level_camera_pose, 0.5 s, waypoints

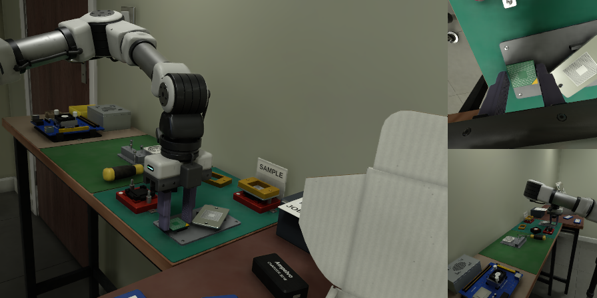R -56 335 624, 0 100 0, 75 0 67, 38. Camera 359, 3 30 95, 100 -9 0
R486584406500600500575500567038

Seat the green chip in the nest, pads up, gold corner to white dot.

R486584406500600499575500566031
